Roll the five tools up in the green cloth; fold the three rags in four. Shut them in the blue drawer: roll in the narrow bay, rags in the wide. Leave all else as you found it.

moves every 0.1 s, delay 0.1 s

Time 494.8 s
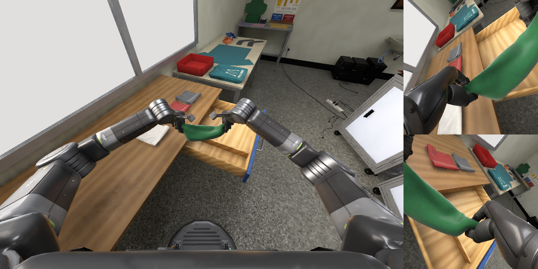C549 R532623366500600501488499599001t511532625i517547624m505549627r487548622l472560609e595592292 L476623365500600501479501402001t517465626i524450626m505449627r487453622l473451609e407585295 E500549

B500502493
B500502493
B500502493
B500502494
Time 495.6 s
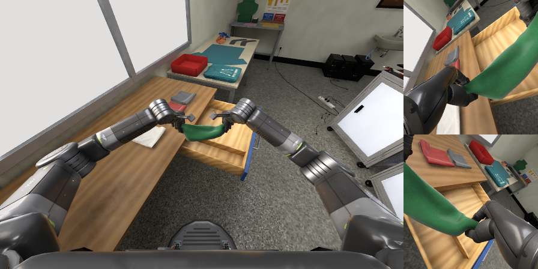C549 R532623366500600501488499599001t511532625i518547624m505549627r487548622l472560609e595592292 L476623365500600501479501402001t517465626i524450626m505449627r487453622l473451609e407585294 E500549

B500501496
B500501497
B500501497
hold
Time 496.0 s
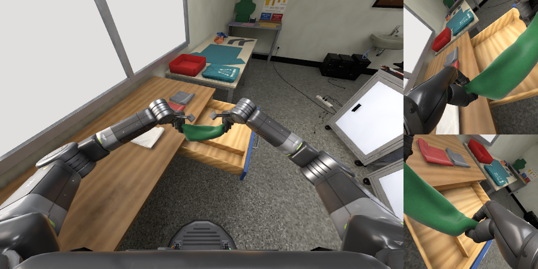C549 R532623366500600501488499599001t511532625i518547624m505549627r487548622l472560609e595592292 L476623365500600501479501402001t517465626i524450626m505449627r487453622l473451609e407585294 E500549

B500501499
hold
B500500499
B500500497
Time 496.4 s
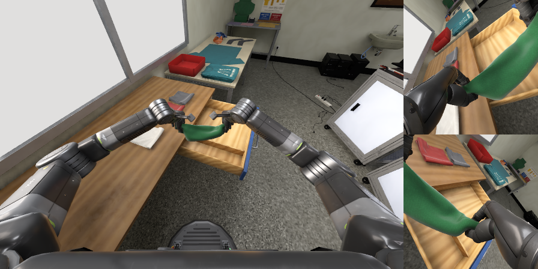C549 R532623366500600501488499599001t511532625i518547624m505549627r487548622l472560609e595592292 L476623365500600501479501402001t517465626i524450626m505449627r487453622l473451609e407585294 E500549

B500502493
B501502493
hold
hold
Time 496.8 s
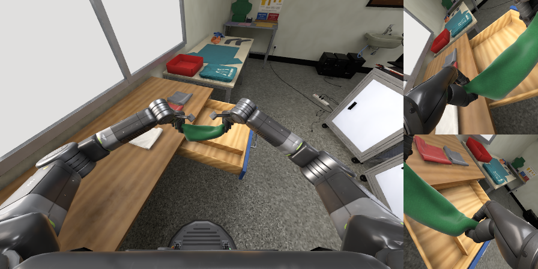C549 R532623366500600501488499599001t511532625i518547624m505549627r487548622l472560609e595592292 L476623365500600501479501402001t517465626i524450626m505449627r487453622l473451609e407585294 E500549

B500500499
hold
B500501498
B500501497
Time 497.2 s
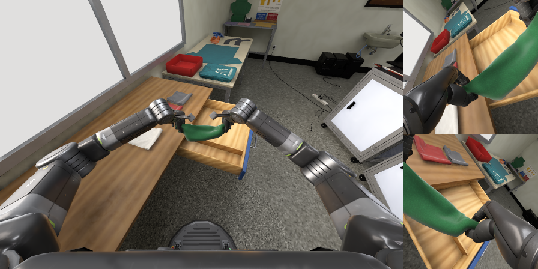C549 R532623366500600501488499599001t511532625i518547624m505549627r487548622l472560609e595592292 L476623365500600501479501402001t517465626i524450626m505449627r487453622l473451609e407585294 E500549

B500501496
B500501496
B500501496
B500501495
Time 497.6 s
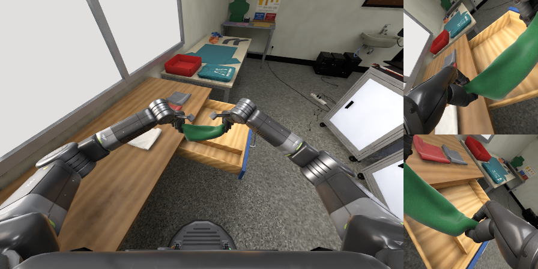C549 R532623366500600501488499599001t511532625i518547624m505549627r487548622l472560609e595592292 L476623365500600501479501402001t517465626i524450626m505449627r487453622l473451609e407585294 E500549

B500502494
B500502494
B500502494
B501502493
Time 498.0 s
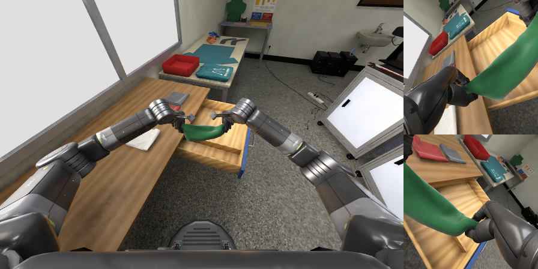C549 R532623366500600501488499599001t511532625i518547624m505549627r487548622l472560609e595592291 L476623365500600501479501402001t517465626i524450626m505449627r487453622l473451609e407585294 E500549

B501502493
B500502493
B500502492
B500502492
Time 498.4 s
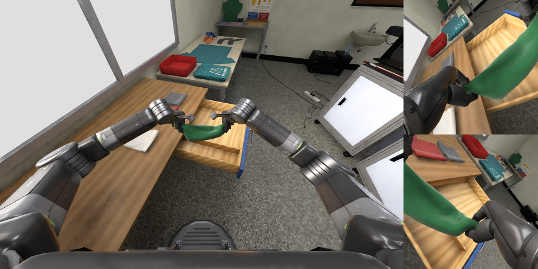C549 R532624366500600500488500599001t511532625i518547624m505549627r487548622l472560609e595592291 L476624365500600501479501402001t517465626i524450626m505449627r487453622l473451609e407585294 E500549

B500502492
B501502491
B501502491
B500502491
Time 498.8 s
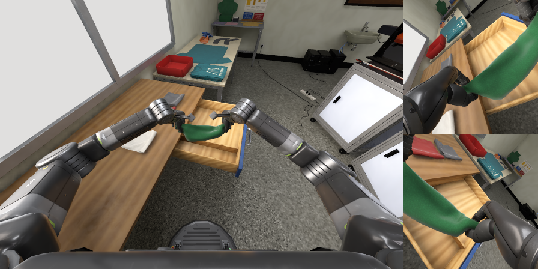C549 R532623366500600501488499599001t511532625i518547624m505550627r487548622l472560609e595592292 L476623365500600501479501402001t517465626i524450626m505449627r487453622l473451609e407585294 E500549

B500503491
B501503491
B501502491
B500502491
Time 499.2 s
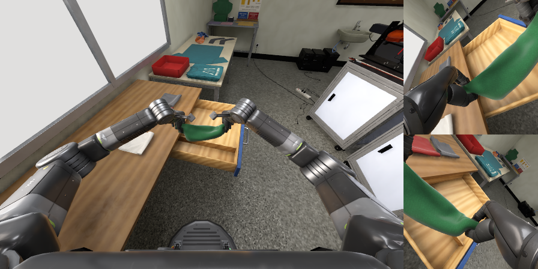C549 R532623366500600501488499599001t511532625i518547624m505550627r487548622l472560609e595592292 L476623365500600501479501402001t517465626i524450626m505449627r487453622l473451609e407585294 E500549

B500503492
B500503492
B500502492
B500502492
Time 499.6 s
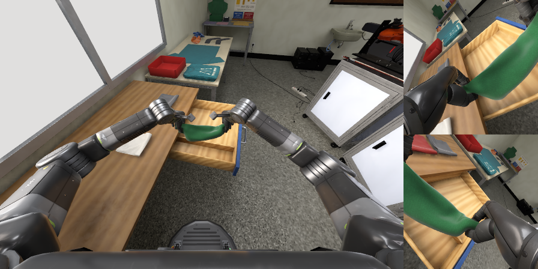C549 R532623366500600501488499599001t511532625i518547624m505550627r487548622l472560609e595592292 L476623365500600501479501402001t517465626i524450626m505449627r487453622l473451609e407585294 E500549

B501502492
B501502492
B500502492
B500502493
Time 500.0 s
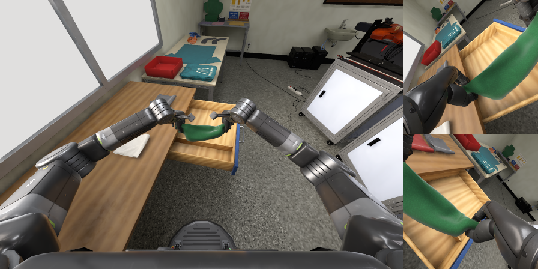C549 R532623366500600501488499599001t511532625i518547624m505550627r487548622l472560609e595592292 L476623365500600501479501402001t517465626i524450626m505449627r487453622l473451609e407585294 E500549

B500502494
B500502494
B501501494
B501501494
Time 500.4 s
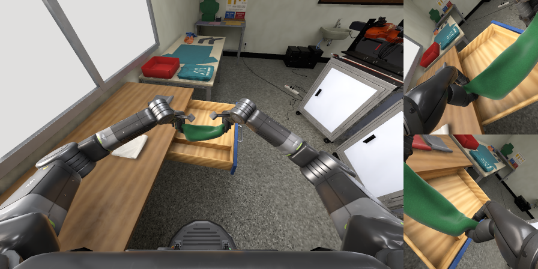C549 R532623366500600501488499599001t511532625i518547624m505550627r487548622l472560609e595592292 L476623365500600501479501402001t517465626i524450626m505449627r487453622l473451609e407585294 E500549

B500501495
B500501496
B500501497
B500501497
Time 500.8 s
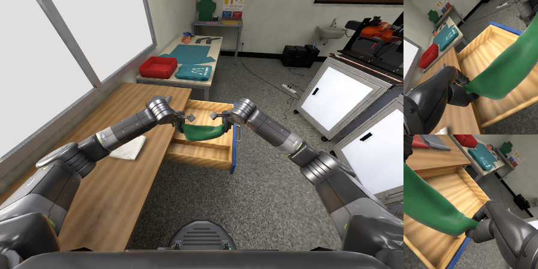C549 R532623366500600501488499599001t511532625i518547624m505550627r487548622l472560609e595592291 L476623365500600501479501402001t517465626i524450626m505449627r487453622l473451609e407585294 E500549

B500501497
hold
B500500499
hold
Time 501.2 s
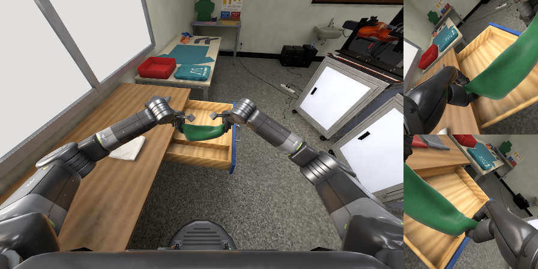C549 R532623366500600501488499599001t511532625i518547624m505550627r487548622l472560609e595592292 L476623365500600501479501402001t517465626i524450626m505449627r487453622l473451609e407585294 E500549

B500501497
B501504488
B501506479
B501505480
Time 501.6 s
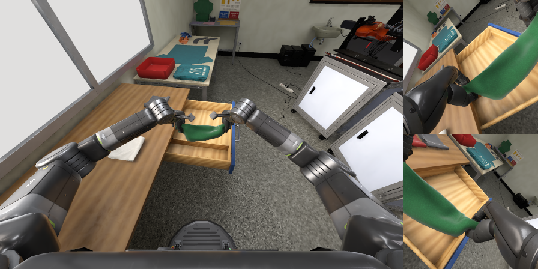C549 R532623366500600501488499599001t511532625i518547624m505550627r487548622l472560609e594592291 L476623365500600501479501402001t517465626i524450626m505449627r487453622l473451609e407585295 E500549

hold
hold
hold
hold
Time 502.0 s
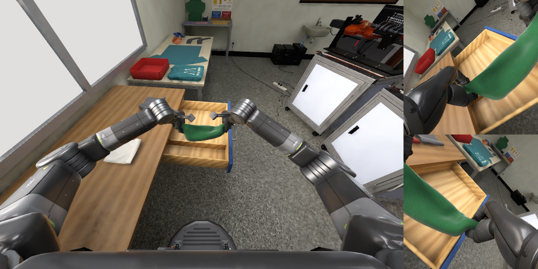C549 R532623366500600501488499599001t511532625i518547624m505550627r487548622l472560609e595592291 L476623365500600501479501402001t517465626i524450626m505449627r487453622l473451609e407585294 E500549

hold
hold
R498500498 L498500499
R497501497500501500500 L497502499500501500500
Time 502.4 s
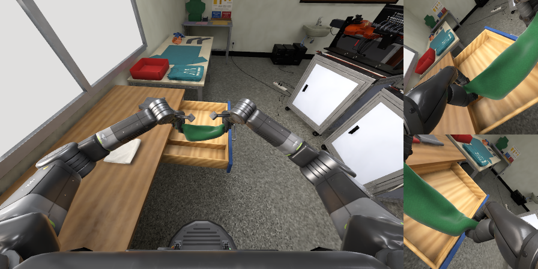C549 R532623366500600501488499599001t511532625i518547624m505550627r487548622l472560609e595592292 L476623365500600501479501402001t517465626i524450626m505449627r487453622l473451609e407585294 E500549

R496503495501502500500 L496504499501502500500
R494505495 L495505499501503499500
R492507494501502500500 L493507498501503499500
R491508493501503500500 L491508499501503500500
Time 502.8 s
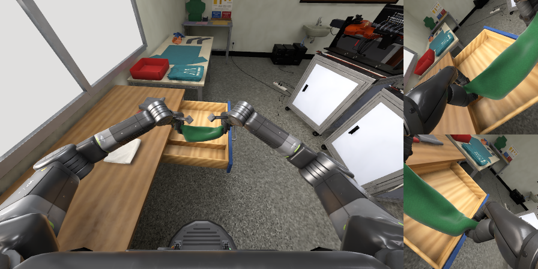C549 R530625365500600501490499599001t511532625i518547624m505550627r487548622l472560609e594594291 L474625365500600502477502403001t517465626i524450626m505449627r487453622l473451609e405586293 E500549

R491509492501503500500 L490509499501504500500
R491509492502503500500 L491510499501504499500
R491509492 L491510499502504499500
R492509493501503500500 L492510499502504500500
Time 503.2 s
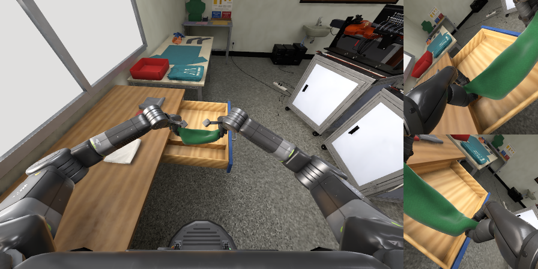C549 R526630362500600503494497600001t511532625i518547624m505550627r487548622l472560609e591598290 L470630365501600504471504404001t517465626i524450626m505449627r487453622l473451609e401587289 E500549

R493510493501503500500 L494511499501503500500
R494511494501503500500 L495511499500503499500
R495512495 L496512499
R496512496 L497512499
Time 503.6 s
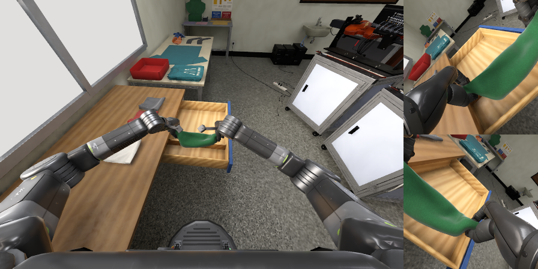C549 R523634360500600505498495600001t511532625i518547624m505550627r487548622l472560609e589600289 L468635365502600505467505406001t517465626i524450626m505449627r487453622l473451609e400588287 E500549

R498514497 L499512499
R500513499501500501500 L500512499
R500513499 L500513499
R501513499 L501512499
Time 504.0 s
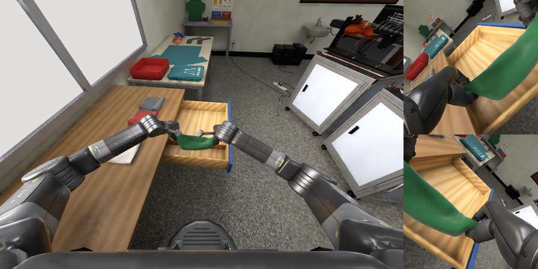C549 R522640359500600505498495600001t511532625i518547624m505550627r487548622l472560609e588603287 L467641365502600504467505406001t517465626i524450626m505449627r487453622l473451609e400591286 E500549

R500514499 L500512499
R501514499 L500513499
R500511499 L500511499
R500509499e500500500 L500508499
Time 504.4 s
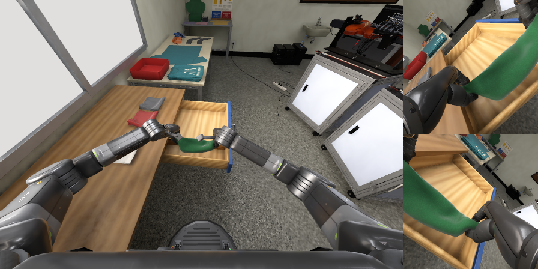C549 R522647359500600505498495600001t511532625i518547624m505550627r487548622l472560609e587605285 L467647365502600504467505406001t517465626i524450626m505449627r487453622l473451609e401593285 E500549

R500506499 L501506499
R501504499 L501504499
R501502499
hold
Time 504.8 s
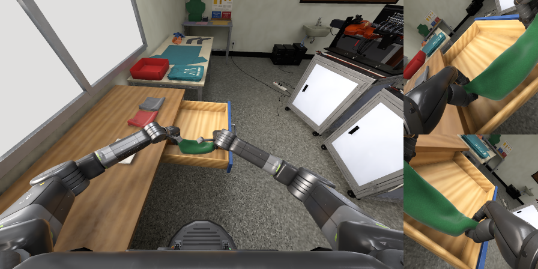C549 R522650359500600505498495600001t511532625i518547624m505550627r487548622l472560609e587606285 L467650365502600504467505406001t517465626i524450626m505449627r487453622l473451609e402594284 E500549

L500499499
hold
hold
hold
R500501499 L501501499
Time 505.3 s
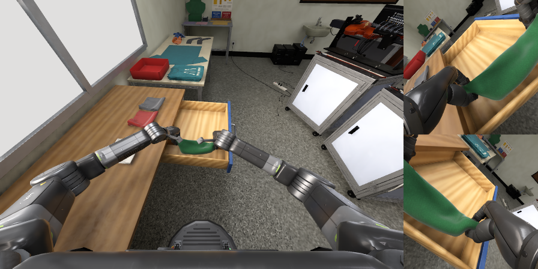C549 R522651359500600505498495600001t511532625i518547624m505550627r487548622l472560609e587606285 L467651365502600505467505406001t517465626i524450626m505449627r487453622l473451609e402594284 E500549

R500503499 L501503499
R501505499 L501505499
R501504499 L500505499501500501500
R500504498 L500504498
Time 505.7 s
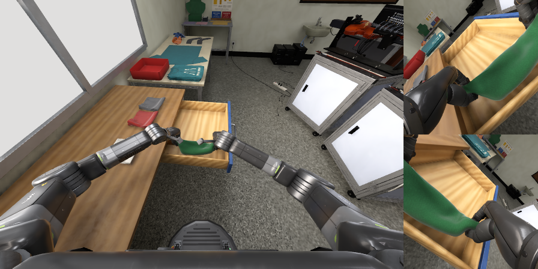C549 R522652359500600505498495600001t511532625i518547624m505550627r487548622l472560609e587606284 L467653365502600505467505406001t517465626i524450626m505449627r487453622l473451609e403595284 E500549

R500505498 L500504498
R500505498 L500504499
R500505499 L500505499e501499501
R501504499 L500504499
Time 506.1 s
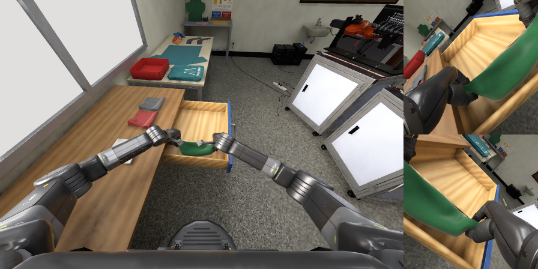C549 R522655359500600505498495600001t511532625i518547624m505550627r487548622l472560609e587607283 L467656365501600505467505406001t517465626i524450626m505449627r487453622l473451609e403596284 E500549

R501504499 L500504499
R501505499 L501505499
R500505499500501500500 L501505499
R500504499 L500504499
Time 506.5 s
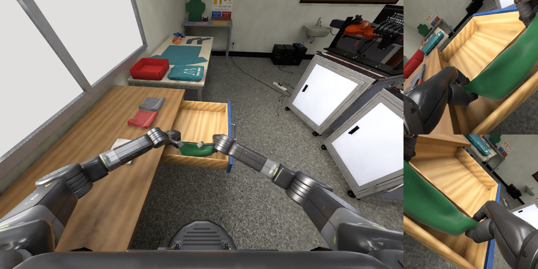C549 R522658359500600505498495600001t511532625i518547624m505550627r487548622l472560609e586608283 L467658365501600505467505406001t517465626i524450626m505449627r487453622l473451609e404597284 E500549

R500504498 L500504498
R501504498 L501504498
R501505498 L501504499
R501505499 L500504499
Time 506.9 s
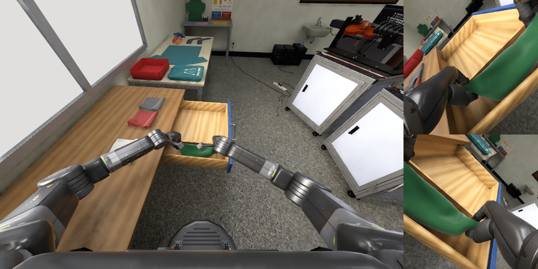C549 R522660358500600505499495600001t511532625i518547624m505550627r487548622l472560609e586609282 L467661365501600505467505406001t517465626i524450626m505449627r487453622l473451609e405598283 E500549

R500505499 L500505499
R500504500 L500505499
R501504499 L501504499
R501504499 L500504500
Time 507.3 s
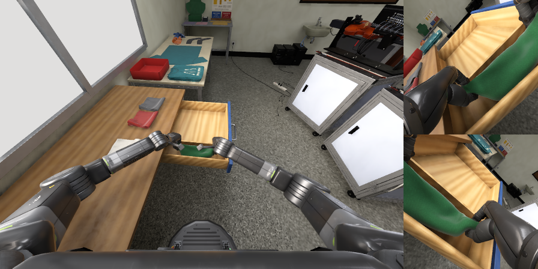C549 R522663358500600505499495600001t511532625i518547624m505550627r487548622l472560609e585609282 L467663365501600505467505406001t517465626i524450626m505449627r487453622l473451609e405599283 E500549

R501504500 L500504500
R500504500 L500504500
R500505500 L501505500
R500505500 L501505500
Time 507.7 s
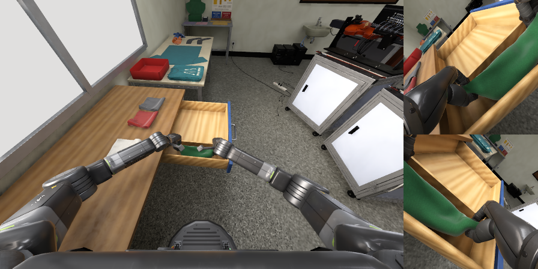C549 R522665358500600505499495600001t511532625i518547624m505550627r487548622l472560609e584610281 L467665365501600505467505406001t517465626i524450626m505449627r487453622l473451609e406599283 E500549

R500504500 L501504500
R501504500 L500504500
R501504500 L500504500
R501504501 L500504500
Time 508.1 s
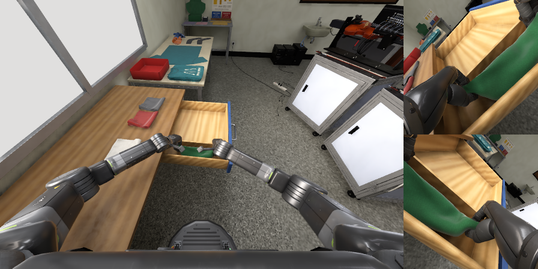C549 R522668359500600505499495600001t511532625i518547624m505550627r487548622l472560609e584611281 L467668366501600505467505406001t517465626i524450626m505449627r487453622l473451609e407600283 E500549

R500504501 L501504500
R501505500 L501505500
R501505500 L500504501
R501504500 L500504501
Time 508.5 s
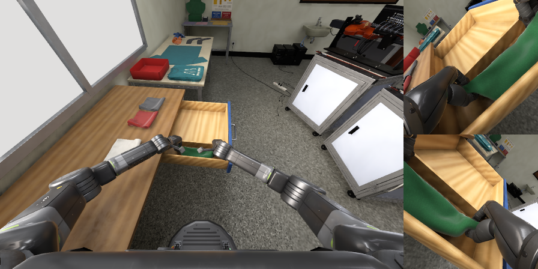C549 R522670359500600505499495600001t511532625i518547624m505550627r487548622l472560609e583611281 L467670366501600505467505406001t517465626i524450626m505449627r487453622l473451609e409601283 E500549

R500503500 L501503500
R500502500 L501502499
hold
hold
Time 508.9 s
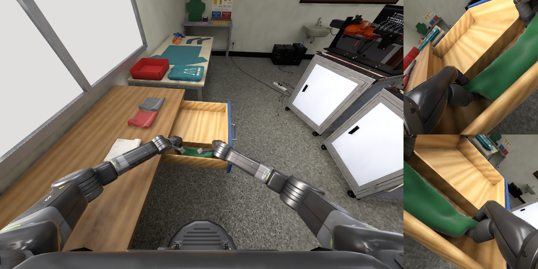C549 R522672360500600505499495600001t511532625i518547624m505550627r487548622l472560609e582612281 L467672366501600505467505406001t517465626i524450626m505449627r487453622l473451609e410602283 E500549

hold
hold
hold
Rt507527490i502488495l501501500 Li496513494l500499500
Rt506517494i502496498m499500497r499507501l500504501 Lt499483494i497505498m499500498r499493501l498493501
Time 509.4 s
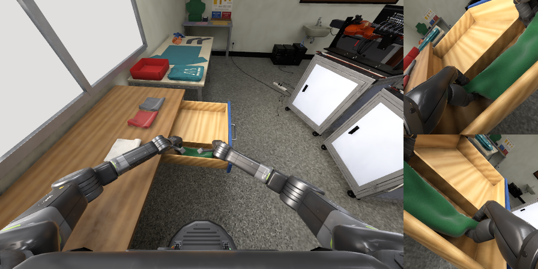C549 R522672360500600505499495600001t511532625i518547624m505550627r487548622l472560609e582612281 L467672366501600505467505406001t517465626i524450626m505449627r487453622l473451609e410602283 E500549

R500499499500500499500t504498498i502514502m499515500r499521501l501507501 Lt498503498i499487501m499488500r499483502l497480502
Rt504485499i503530501m499523499r499525500l500512501 Lt498519499i499476500m500477501r499473502l499473500
Rt503480500i502529500m500526499r500523500l500515500 Lt499523500i499477500m500475499r500476499
Rt501483501m500516499r501512499l500512500 Li499482498m500484498r501485498
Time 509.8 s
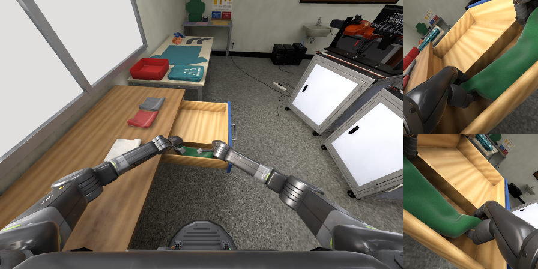C549 R522672360501600505499495600026t515525624i520566626m504567626r486569623l472571610e582612281 L467672366501600505467505406026t515474624i521433627m504432627r486431624l471429611e410602283 E500549

Rt500493500r501506499l500507499 Lt500507500i500493499l502493499
Rt500499500m500505500 Lt500501500m500494500r501496500
R501499501m500505500 Lm500494501r501497500
Rm500505501 Lm500494501r500496500
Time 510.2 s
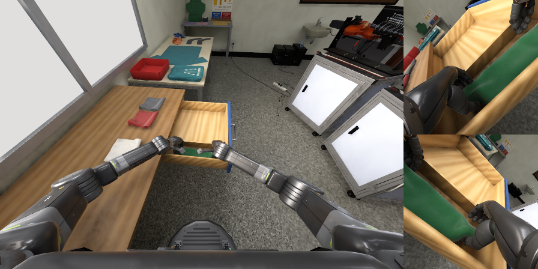C549 R522672360501600505499495600047t515514624i521579625m504575625r487578622l472580609e582612281 L467672366501600505467505406047t515485624i521421625m504425624r488423622l473419609e410602284 E500549

Rm500506501 Lm500493501
Lm500493501
Lm500493501
Rm500506500 Lr500497500
Lm500493500
Lr500497500
R501498501m500506501 L501497502m499493500
Rm500506501 Lm499492500r500497500
R501498500m500506501 L501497502
L501497501r499497500
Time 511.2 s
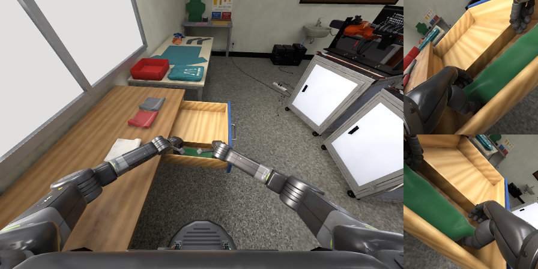C549 R522671359501600505499495600049t515515624i521579625m504579626r487579622l472580609e582612281 L467672366501600505467505406048t515485625i521421625m504422625r488420621l473419609e409602283 E500549

R500498500 L501497501r499498500
R500498499 L501497501
R500499499500499500500m500503500 L501497501
R501499499m500501500 L501497500m500495501
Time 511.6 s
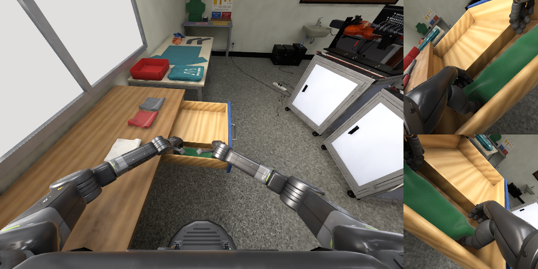C549 R522671359501600505499495600050t515515624i521579625m504582626r487579622l472580609e582612281 L467672365501600505467505406049t515485625i521421625m504420625r487419621l473419609e409602283 E500549

Rm500500499 Lr500501500
R501499498m500499499 L500498499
R500499498 Lm500498500r500502500
Rm500498500
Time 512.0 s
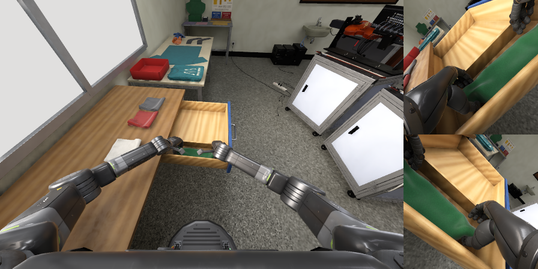C549 R522671358501600505498495600050t515515624i521579625m504581625r487579622l472580609e582612280 L467671365501600505467505406050t515485625i521421625m504418626r487420621l473419609e408602282 E500549

Rm500497500 Lm500499500
L501498499m500501500
hold
Lm500502500
Lm500502500
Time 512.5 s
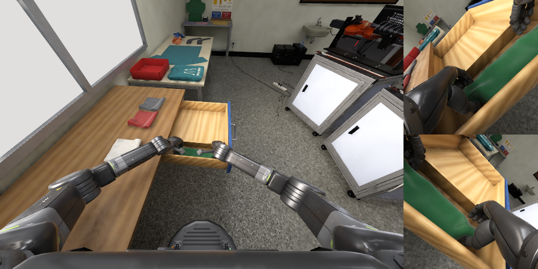C549 R522671358501600505498495600049t515515624i521579625m504578625r487579622l472580609e582612280 L467671365501600505467505406049t515485625i521421625m504420626r487421621l473419609e408602282 E500549

Lm500502500
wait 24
R501496499t500499500i500501500m500502500r500502500l500502500 L500496499t500501500i500499500m500499500r500499500l500499500
R501493498t500496500i500504500m500504500r500504500l501503500e504497503 L500493499t500504500i500497500m500496500r500496500l500496500
R500490498l501503500 L500490499
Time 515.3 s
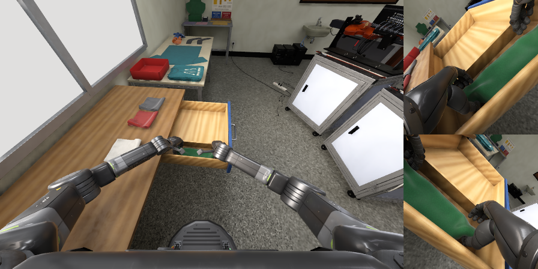C549 R522670358501600505498495600050t515514624i521579625m504579625r487580622l472581609e583612280 L467670365501600505467505406049t515485625i521421625m504421626r487420621l473418609e408602282 E500549

R500488498l500503500 L500488498
R500486498500500501500t500499500 L500486498500500499500i500499500
R500486499 L500486498
R501487499 L501486499e495492503
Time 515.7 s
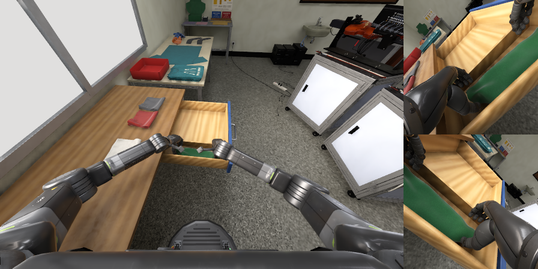C549 R522665358500600505498495600056t515511624i521582625m504582625r487582622l472585609e585610281 L467666364502600505467506406056t515488625i521418625m504417626r487417621l473415609e406600282 E500549

R501487499 L500486499
R500486498 L500486499
R500486498 L500487498
R500486499 L501486499
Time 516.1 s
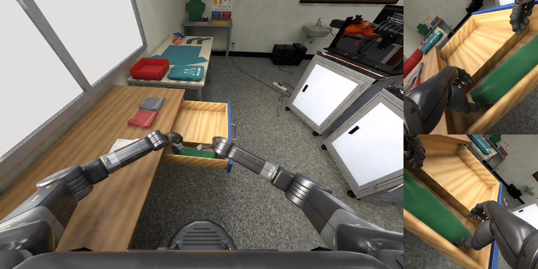C549 R522660357500600505498495600056t515511624i521582625m504582625r487582622l472585609e586609282 L467660364502600505467506406056t515489625i521418625m504417626r487417621l473415609e404598283 E500549

R501487499 L500487499
R500487499 L500487499
R500487499 L500487499
R500487500 L501486499
